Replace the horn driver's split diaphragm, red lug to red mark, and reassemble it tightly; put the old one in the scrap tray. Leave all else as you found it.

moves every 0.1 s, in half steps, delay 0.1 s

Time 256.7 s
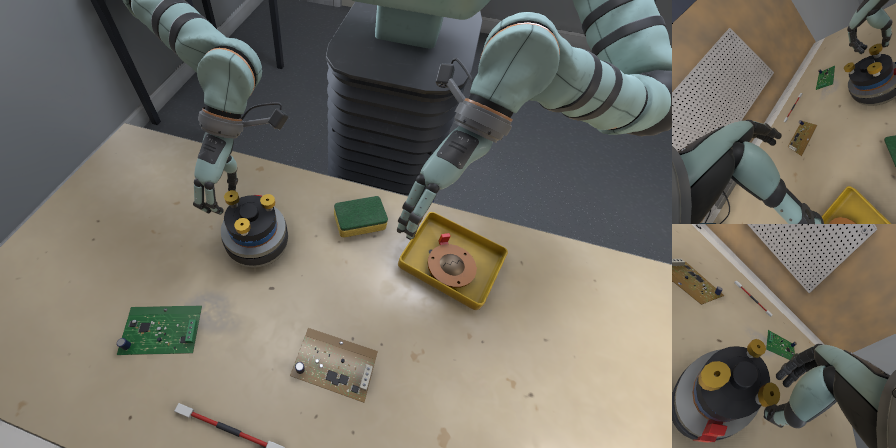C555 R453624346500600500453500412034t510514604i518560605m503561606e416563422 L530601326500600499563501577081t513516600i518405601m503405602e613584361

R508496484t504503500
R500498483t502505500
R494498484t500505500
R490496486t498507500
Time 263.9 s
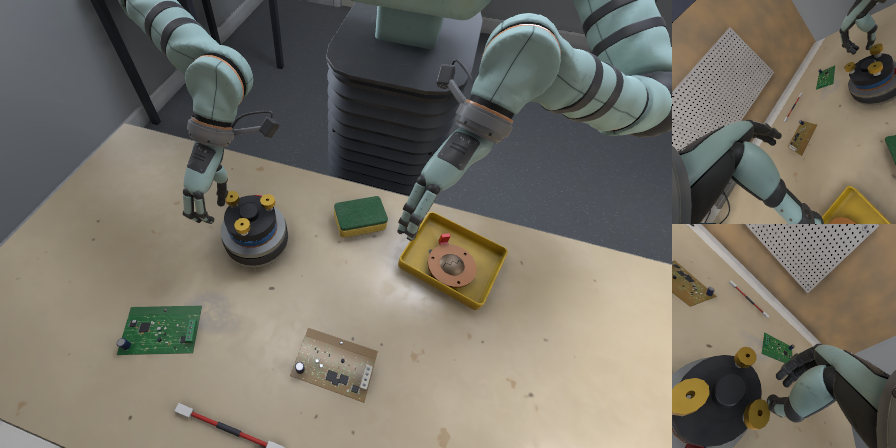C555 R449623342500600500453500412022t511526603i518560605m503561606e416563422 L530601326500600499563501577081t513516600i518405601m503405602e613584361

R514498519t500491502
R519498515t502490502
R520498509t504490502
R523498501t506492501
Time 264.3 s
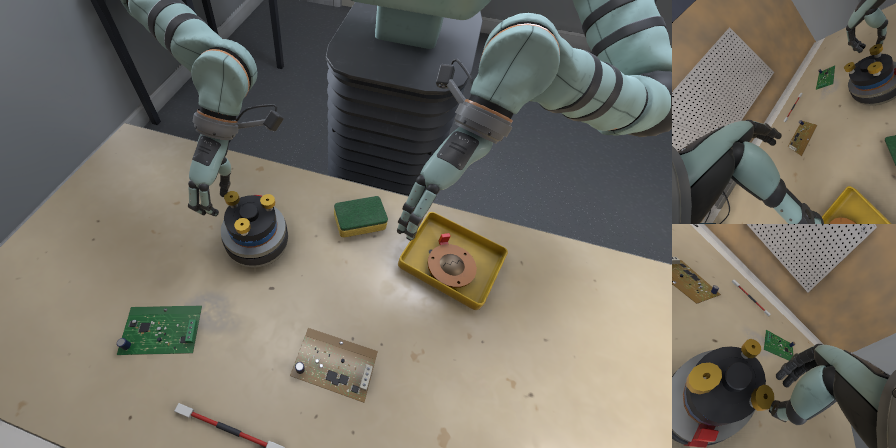C555 R450624345500600500453500412027t506521604i518560605m503561606e415563423 L530601326500600499563501577081t513516600i518405601m503405602e613584361

R522496493t508495501
R515496488t507500501
R508496484t505503500
R501496481t503505500
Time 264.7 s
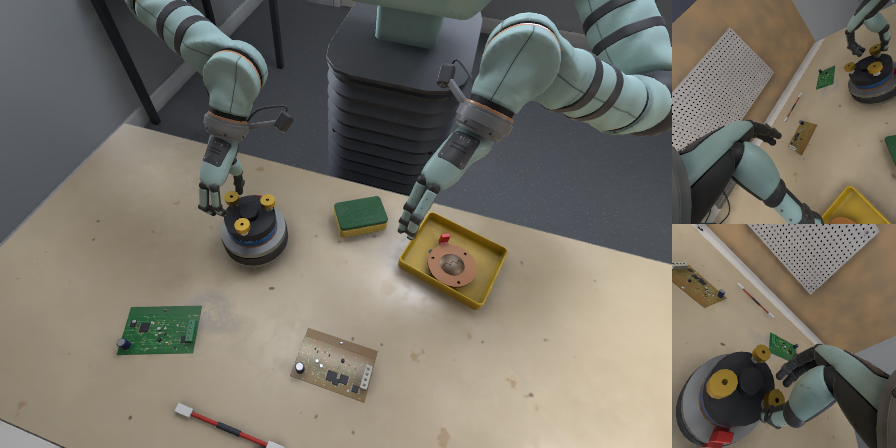C555 R455624344500600500453500412037t513511605i518560605m503561606e417564421 L531601326500600499563501577081t513516600i518405601m503405602e613584361

R494496484t502506500
R487498487t499507499
R485498490t497507499
R482498495t496506499
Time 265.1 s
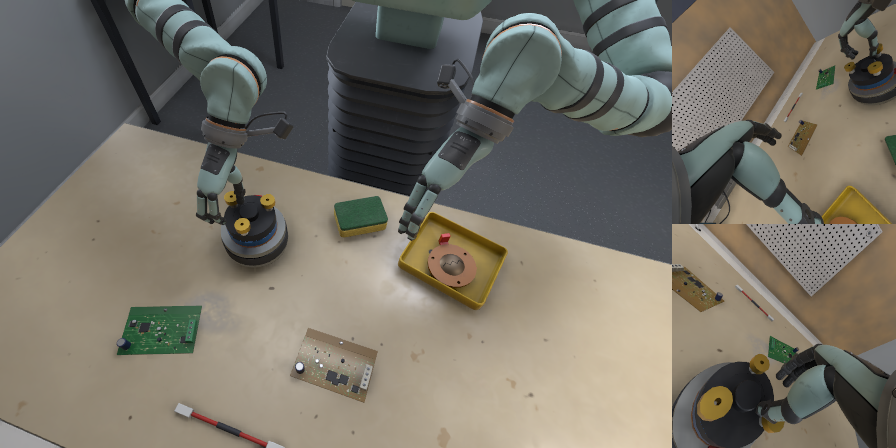C555 R454624340500600500453500412033t518514605i518560605m503561606e419564419 L531601326500600499563501577081t513516600i518405601m503405602e613584361

R479498503t494506499
R480498511t492504499
R486498517t492501500
R491498523t492497500
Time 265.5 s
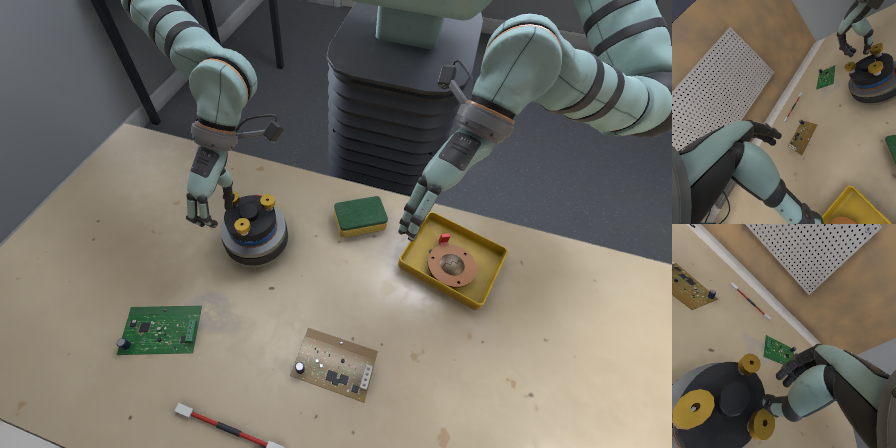C555 R450624339500600500453500412025t517523604i518560605m503561606e417564420 L531601326500600499563501577081t513516600i518405601m503405602e613584361

R500498524t494495501
R506498523t495492501
R513498521t498490502
R519498518t501488502
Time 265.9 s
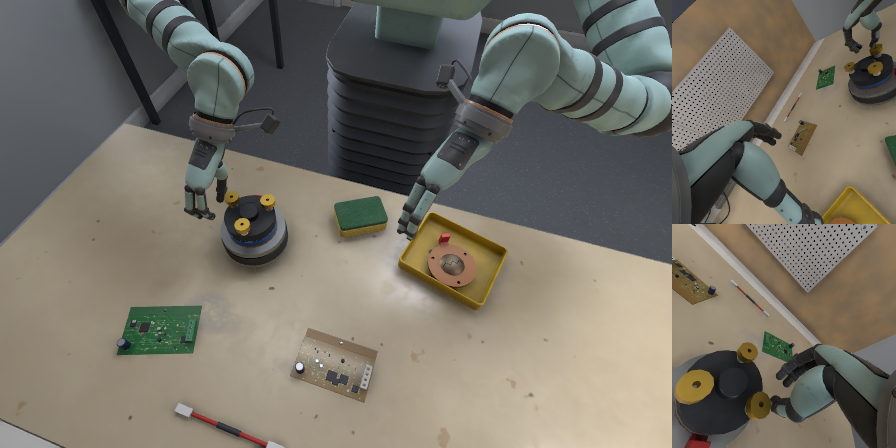C555 R449623343500600500453500412022t508526603i518560605m503561606e415564423 L530601326500600499563501577081t513516600i518405601m503405602e613584361

R526498518t503489502
R532500517t506491501e506500492
R521498512t506495501
Rt504502500
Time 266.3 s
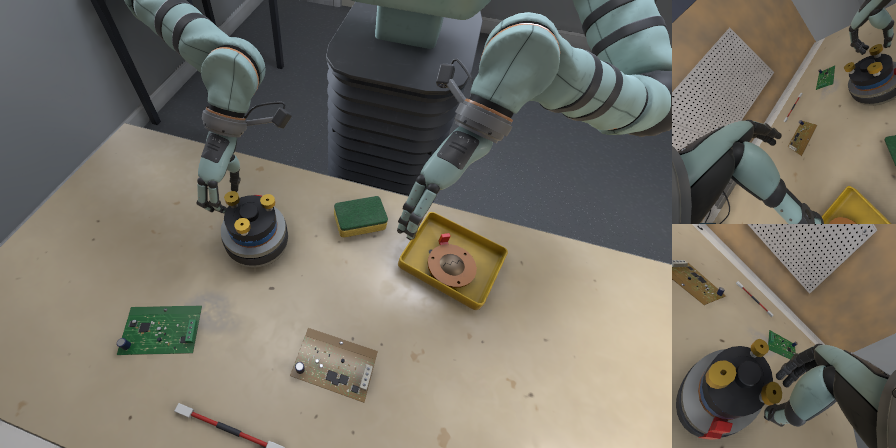C555 R454624347500600500453500412033t509514605i518560605m503561606e416564422 L530601326500600499563501577081t513516600i518405601m503405602e613584361

Rt502504500
Rt501505499
hold
R502496501t500502500
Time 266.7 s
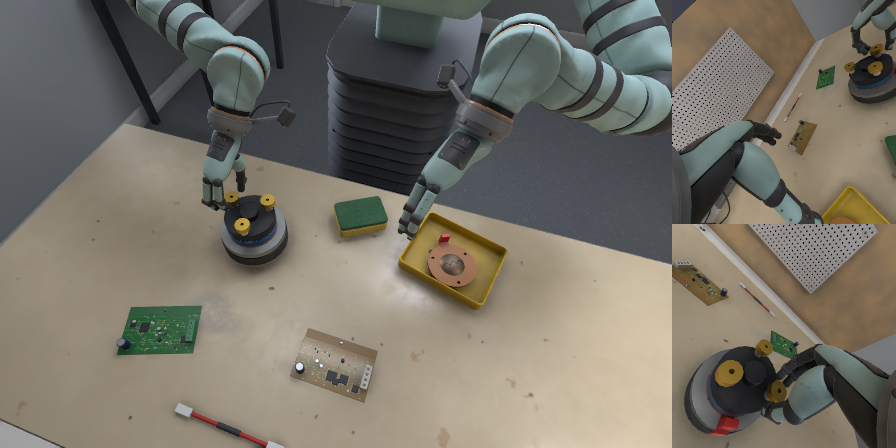C555 R455624347500600500453500412031t513517605i518560605m503561606e416564422 L530601326500600499563501577081t513516600i518405601m503405602e613584361

hold
hold
R501498503500476500500
R501498503500450500500
R501498503500430500500
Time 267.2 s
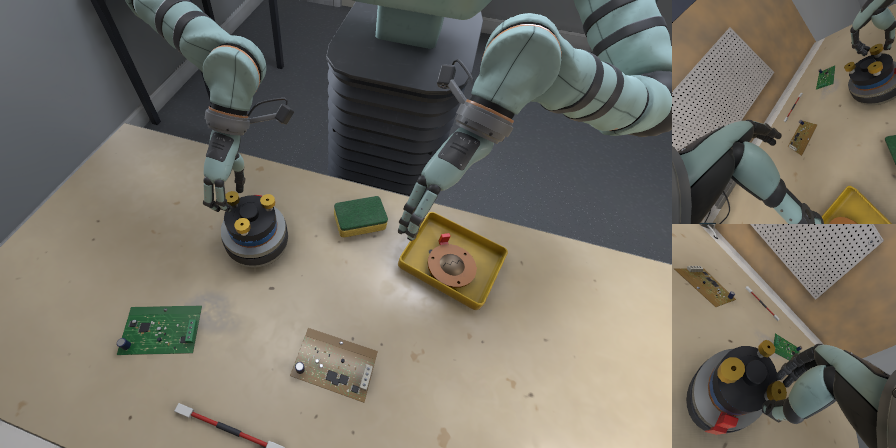C555 R455624347500600500465500406030t513518605i518560605m503561606e415563423 L531601326500600499563501577081t513516600i518405601m503405602e613584361

R501498503500414500500
R501498506501408498500
R501496503501408498500
R499496502498410499500
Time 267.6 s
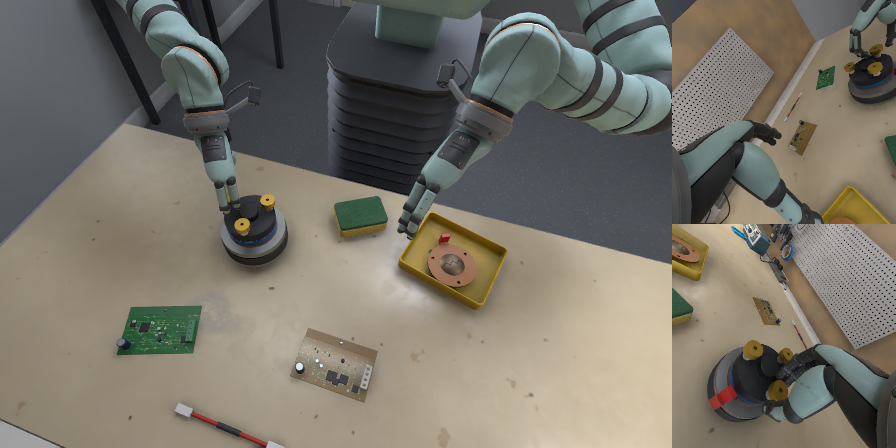C555 R455624348499600501527502404030t513518605i518560605m503561606e411559429 L530601326500600499563501577081t513516600i518405601m503405602e613584361

R500496500498412499500
R500496500501410498500
R502496501501406498500
R503496502499404497500
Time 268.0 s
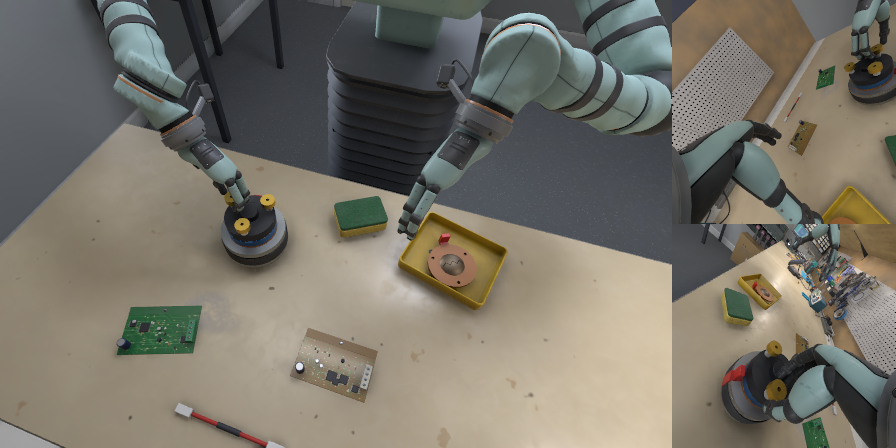C555 R454624348499600501582501442030t513518605i518560605m503561606e413559427 L530601326500600499563501577081t513516600i518405601m503405602e613584361

R503496502498404499500
R503496502500406500500
R503496502500408500500
R502496501499438502500
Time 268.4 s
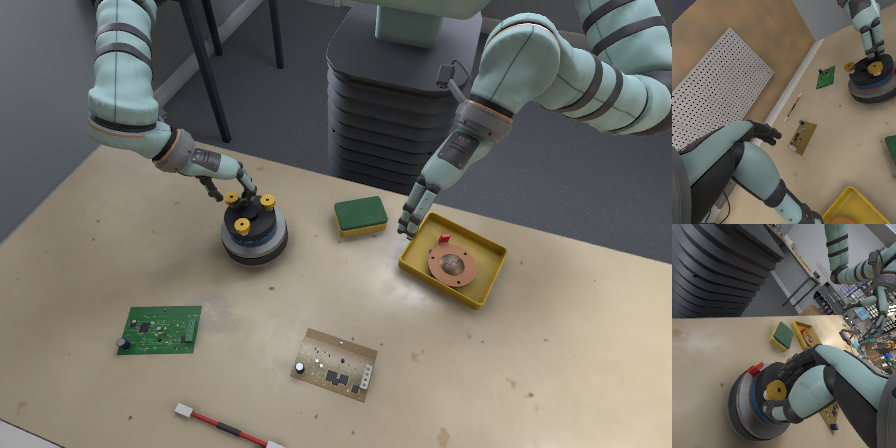C555 R455624348501600500599499510030t513518605i518560605m503561606e422565415 L530601326500600499563501577081t513516600i518405601m503405602e613584361

R502496501501476503500
hold
hold
Rt500502500i500498500m500497500
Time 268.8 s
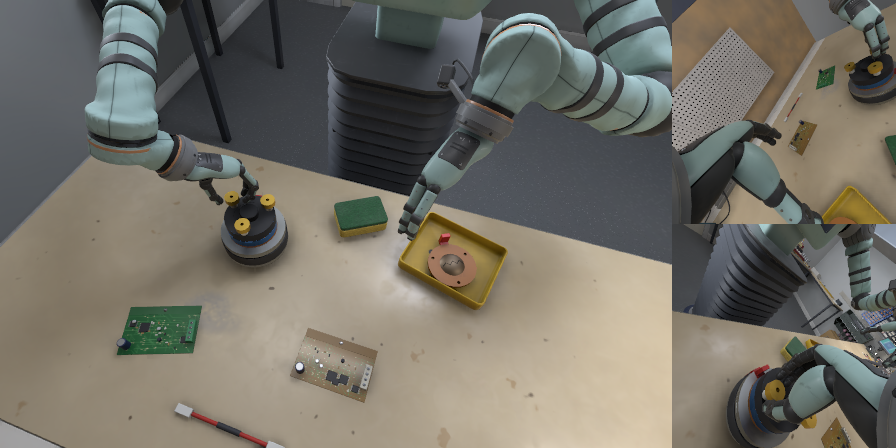C555 R455624347500600500596500529030t513518605i518560605m503561606e428565408 L531601326500600499563501577081t513516600i518405601m503405602e613584361

R501498503t500506500i500495500m500494500
hold
Rt500505500i500495500m500494500
Rt500502499i500499499m500498499
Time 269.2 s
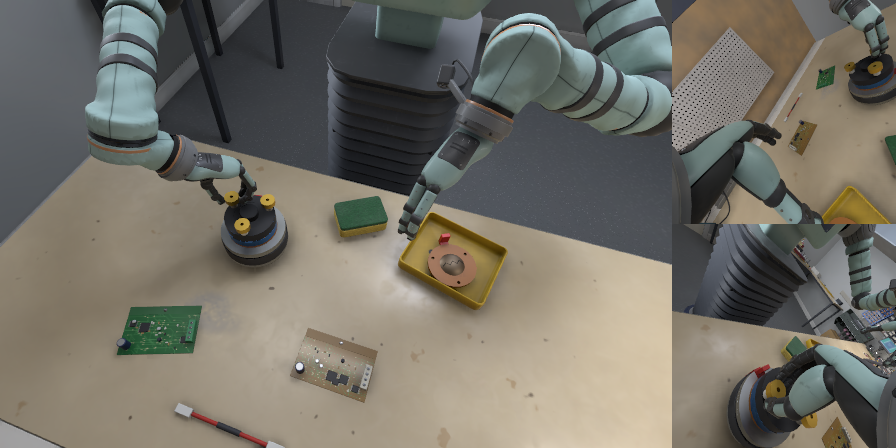C555 R455624347500600500596500529021t513522605i518556605m503555606e428565408 L531601326500600499563501577081t513516600i518405601m503405602e613584361

Rt500510497i499494498m500497498
Rt501518494i499489497m501495498
Rt502522492i499487496m501494497
Rt502520493
R502496504500520500500t502521493i499487496m500493498
R502496504500544500500e470496530
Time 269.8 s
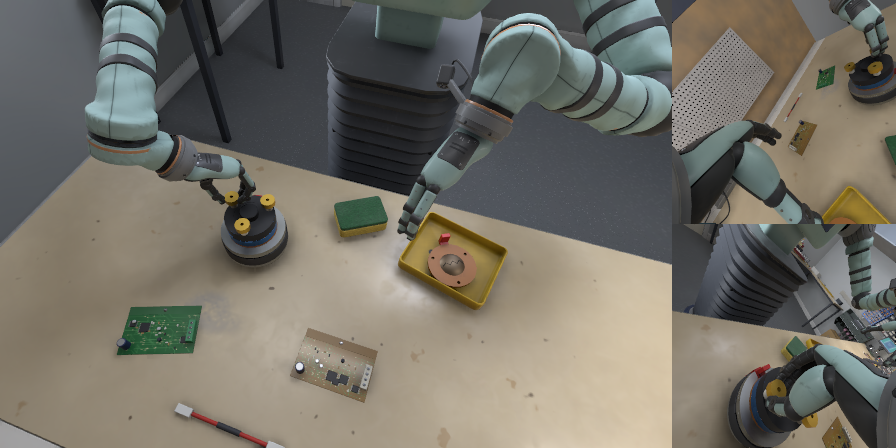C555 R454624347500600500596500529017t513524604i518555605m504553605e428565408 L530601326500600499563501577081t513516600i518405601m503405602e613584361

R502496504500572500500t503521493m500494498
R503496502499596502500
R502496501499608502500
R501498503497610501500e459462554
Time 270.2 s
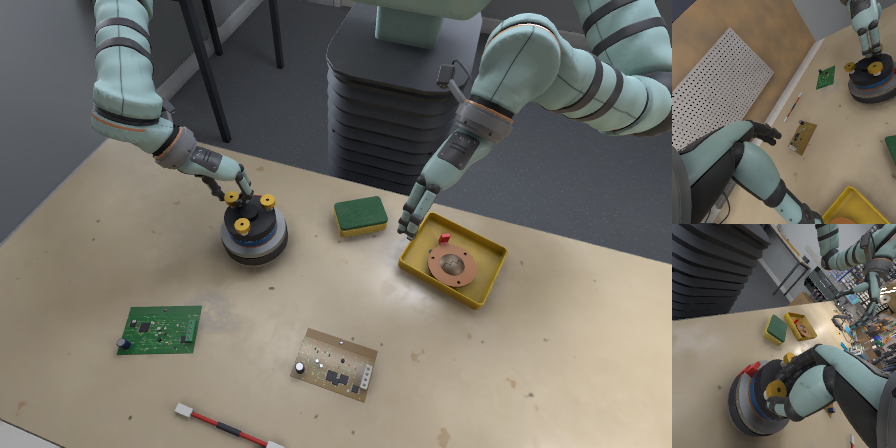C555 R455624348499600501598501478017t512524604i517554605m503553605e418564419 L530601326500600499563501577081t513516600i518405601m503405602e613584361

R502498501498602499500
R503496502498592499500
R505498503498586499500e494486508
R505498503500588500500e500524507
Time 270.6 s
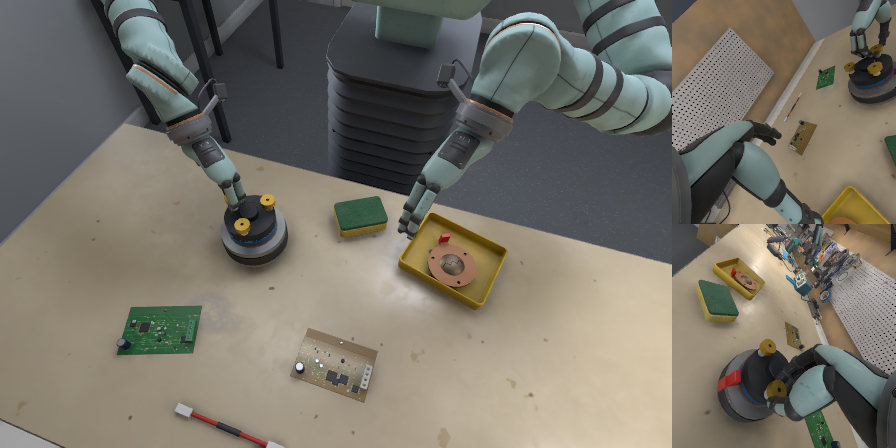C555 R455624348499600501555501416017t512524604i517555605m503553605e411554428 L531601326500600499563501577081t513516600i518405601m503405602e613584361

R503496502500594500500
R503496499497604501500t506520493m500492497
R503496499498610503500
R503496499498610503500
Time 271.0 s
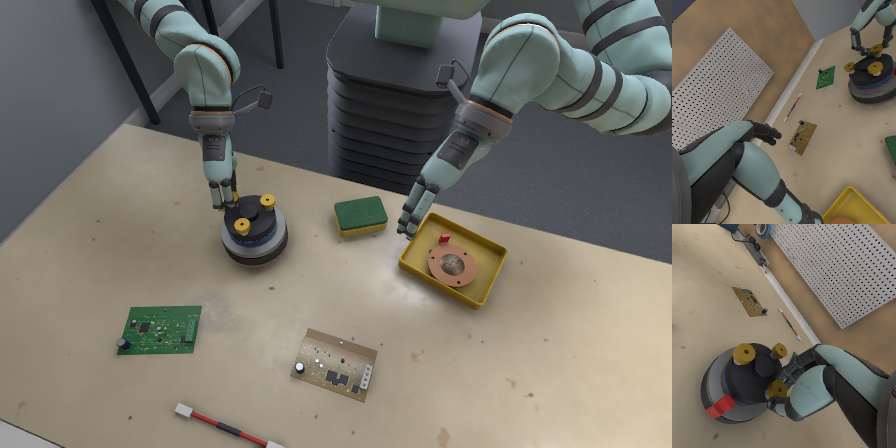C555 R455624348501600501487501401017t511524604i517555605m503554605e412560427 L530601326500600499563501577081t513516600i518405601m503405602e613584361

R501496498499610502500e553522429
R501496498501612503500
R503496499501606503500
R503494499501568503500i500486495m501494498
